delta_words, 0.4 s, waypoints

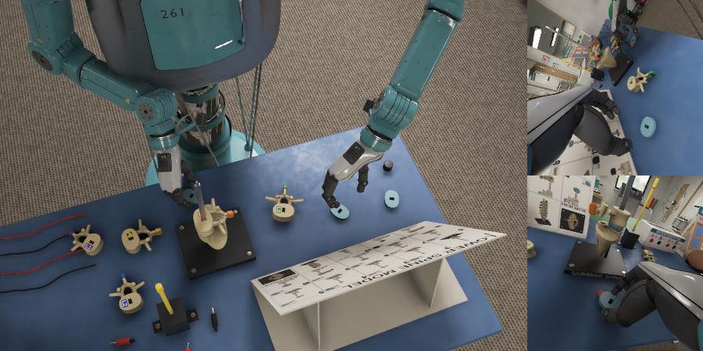R -151 1137 578, 34 94 -5, -18 1 -98, 17, tips 15 25 124, 16 69 125, 6 45 63. L 194 1056 541, 14 95 -27, 88 0 47, 50, tips 15 -14 124, 24 -79 126, 6 -79 125. Base. Camera 1151, 1 87 48, 100 -1 0

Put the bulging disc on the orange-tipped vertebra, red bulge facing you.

R right 0 tipaway 0 close 15t500506499i500495499m500500500 L right 58 down 20 away 17 tipnear 7 cw 17 tipright 2 close 1t500500499m500500500 B500500500
